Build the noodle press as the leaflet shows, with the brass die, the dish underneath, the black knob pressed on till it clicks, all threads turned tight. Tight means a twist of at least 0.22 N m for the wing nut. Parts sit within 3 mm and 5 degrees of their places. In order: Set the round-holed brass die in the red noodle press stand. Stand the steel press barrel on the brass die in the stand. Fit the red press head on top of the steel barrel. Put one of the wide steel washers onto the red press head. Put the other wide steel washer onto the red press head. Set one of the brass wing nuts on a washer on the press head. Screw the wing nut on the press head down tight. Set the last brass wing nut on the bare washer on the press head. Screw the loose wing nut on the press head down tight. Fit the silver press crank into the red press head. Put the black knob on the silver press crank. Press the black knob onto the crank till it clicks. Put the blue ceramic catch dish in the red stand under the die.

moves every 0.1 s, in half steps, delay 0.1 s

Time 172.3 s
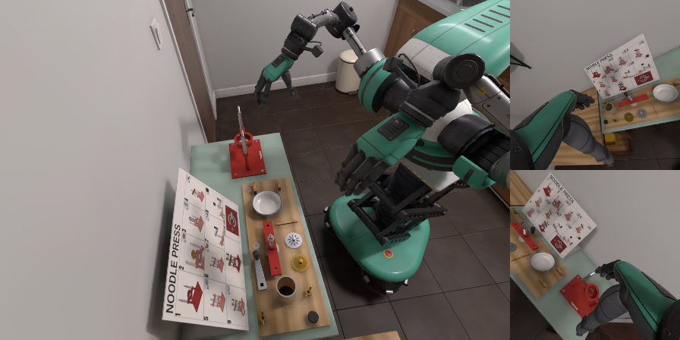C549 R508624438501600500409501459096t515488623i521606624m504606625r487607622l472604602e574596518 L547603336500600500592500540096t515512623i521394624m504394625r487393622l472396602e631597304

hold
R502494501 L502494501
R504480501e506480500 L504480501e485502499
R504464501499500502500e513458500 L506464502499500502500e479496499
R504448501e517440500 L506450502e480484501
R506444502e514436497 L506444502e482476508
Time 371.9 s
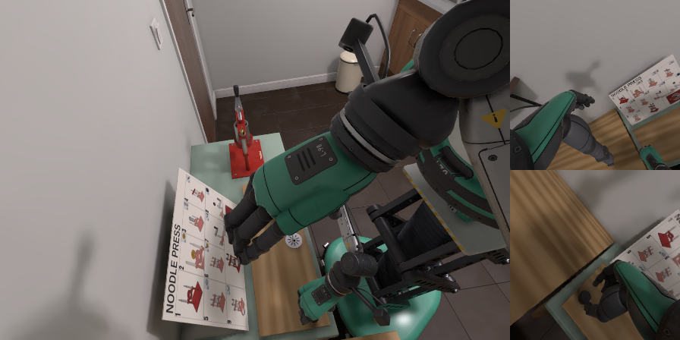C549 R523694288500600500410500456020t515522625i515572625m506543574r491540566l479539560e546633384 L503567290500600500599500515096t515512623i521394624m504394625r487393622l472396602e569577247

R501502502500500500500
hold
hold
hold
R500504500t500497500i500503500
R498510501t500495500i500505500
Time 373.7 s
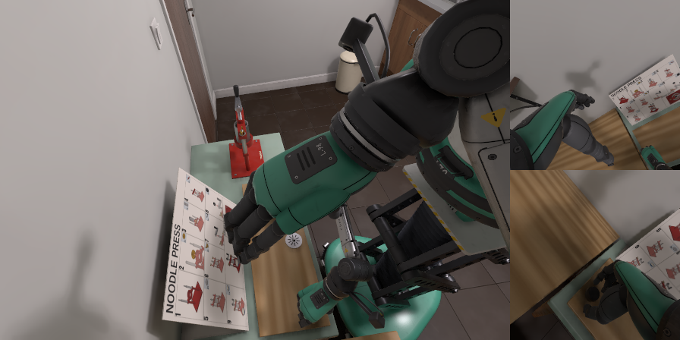C549 R523702288500600500410500456026t515519625i515575625m506544574r491540566l479539560e548636384 L503567290500600500599500515096t515512623i521394624m504394625r487393622l472396602e569577247

Rt500505500i500496500
Rt500504500i500496500
Rt500504500i500496500
Rt500505500i500495500
Rt500504499i500496499
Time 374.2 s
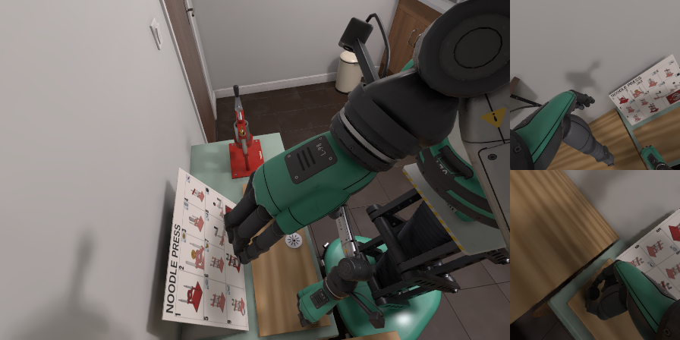C549 R523702288500600500410500456015t515527625i515570625m506544574r491540566l479539560e548636384 L503567290500600500599500515096t515512623i521394624m504394625r487393622l472396602e569577247

Rt501511497i501490498m500500497r500500498l500500498
Rt502517494i503483495r500500497
R500498500t502518494i503482495m500500497l501500497
R500492500t501518494i502481494m500500497r500500497
R497478505m500500497l501500498
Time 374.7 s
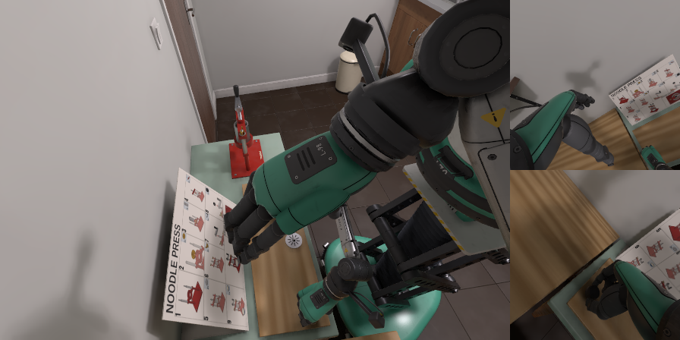C549 R523702288500600500410500456012t515530624i516568625m506544571r491540563l479539557e548636384 L503567290500600500599500515096t515512623i521394624m504394625r487393622l472396602e569577247

R495460514t502517495m500500497r499500497l500500498e482482519
R490444534500502500500m500500497r499500497l500500498e474476536
R484434556500504500500
R477432577500506500500m500500497r500501497l500501498
R472434588500508500500
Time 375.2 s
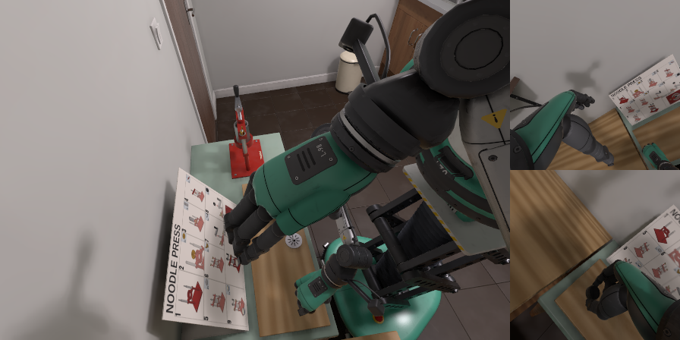C549 R521692294500600500409500458012t515529624i515568625m506544566r490540559l479540554e544632391 L503567290500600500599500515096t515512623i521394624m504394625r487393622l472396602e569577247

R470440597502508499500e482472590
R469442599502510499500m500501498r500501499l500501498e487468590
R469444599501510498500e495468590
R469446599501510498500e503468590
R469448601501510498500r500502499e509468589
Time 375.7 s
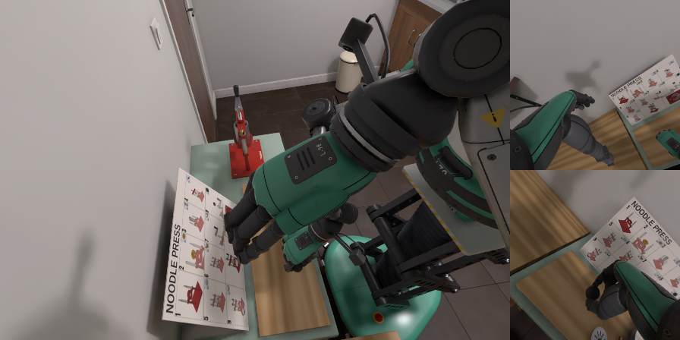C549 R514676318499600500407499465012t515529624i515568625m506545563r490541557l478541551e540626413 L503567290500600500599500515096t515512623i521394624m504394625r487393622l472396602e569577248

R469450601502510499500e515466587
R469450601500510500500e521466586
R467450602500510500500e526464584
R468452604502510499500e532466581
R467450602502510499500e537464577
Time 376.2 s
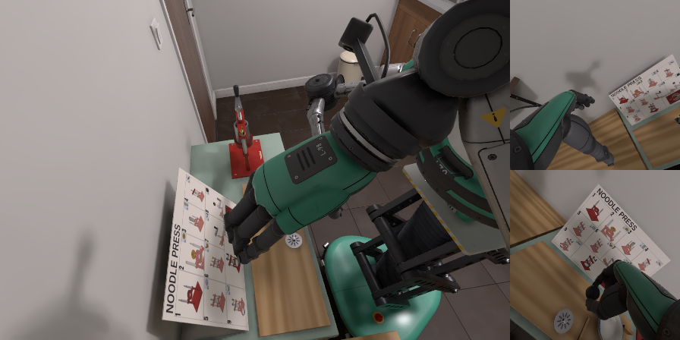C549 R506664343500600500404500473012t515529624i515568625m506545563r490543556l478541551e545617435 L503567290500600500599500515096t515512623i521394624m504394625r487393622l472396602e569577247

R469452601500510500500e542464572
R470454599499510498500e545464567
R470454599501510498500
R469454599502508499500
R467456602500510500500
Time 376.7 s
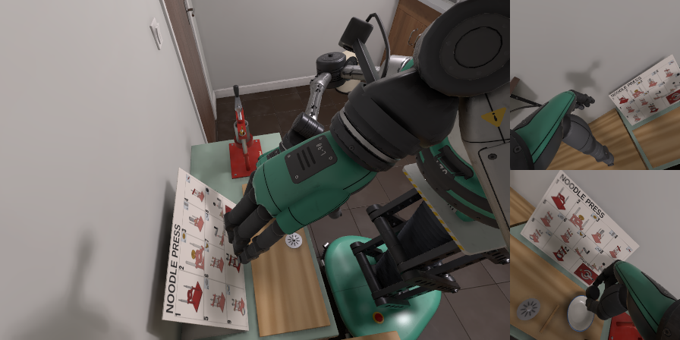C549 R498652368500600500402500481012t515529624i515568625m506545563r490543556l478541551e555608453 L503567290500600500599500515096t515512623i521394624m504394625r487393622l472396602e569577247

R468456604500510500500
R468454604500510500500
R468454604502510499500
R468456604502510499500
R470458603500510500500
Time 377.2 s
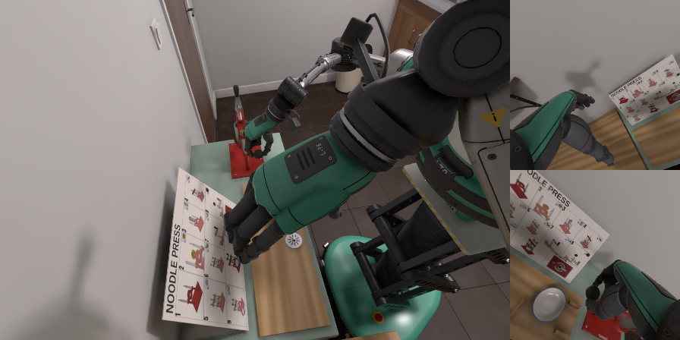C549 R490641394500600500401500489012t515529624i515568625m506545563r490543556l478541551e568602464 L503567290500600500599500515096t515512623i521394624m504394625r487393622l472396602e569577247

R468458604500510500500
R468460604500510500500
R468462604500510500500
R468462604500510500500t500518495
R468466606502510499500
